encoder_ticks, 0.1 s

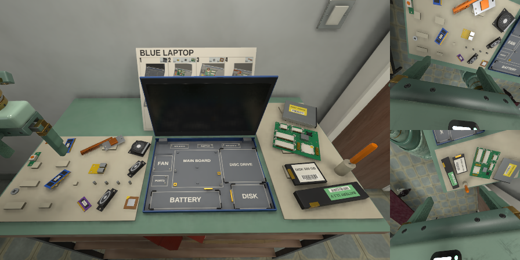R joints 165 72 -133 111 164 -132 -7, 371 -392 332, 0 1 -100, 100 1 0, 110. L joints 132 76 -118 123 136 -111 83, 380 354 197, -1 0 -100, 3 -100 0, 110. Torso joints 322. Base. Head -1 47. Camera 151 -1 508, 68 -1 -73, -1 -100 0
3928,2864,538,3310,3913,549,1968,110,3550,2912,708,3450,3594,790,2991,110,322,0,0,2048,2039,2586

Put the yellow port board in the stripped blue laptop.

3928,2863,539,3309,3913,549,1968,110,3500,2879,692,3437,3521,874,3095,70,322,0,0,2048,2038,2587
